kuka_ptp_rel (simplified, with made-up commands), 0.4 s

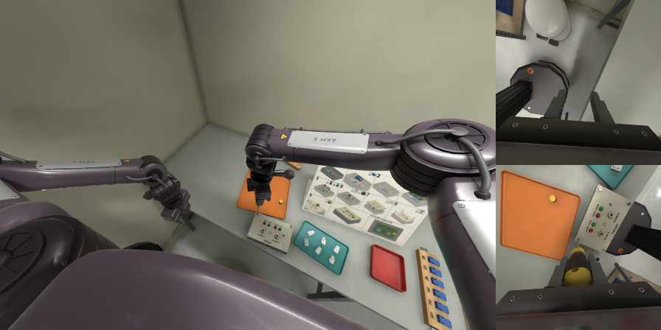R joints 97 -6 -110 83 -71 9 62, 420 91 201, -1 -1 -100, -90 -44 1, 33. L joints 85 87 -122 121 -57 -18 35, 291 366 102, 0 0 -100, 99 12 0, 42. Torso joints 828. Base. Head 20 50. Camera 127 29 754, 60 22 -77, 34 -94 0

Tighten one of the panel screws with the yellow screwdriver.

R: PTP_REL {A1 0.10, A2 0.05, A3 0.00, A4 -0.27, A5 0.08, A6 0.78, A7 47.88}
R: GRIP(0.5)
L: PTP_REL {A1 0.13, A2 0.15, A3 0.07, A4 0.15, A5 -0.21, A6 0.02, A7 0.04}
SET_torso({t1 -1.0})
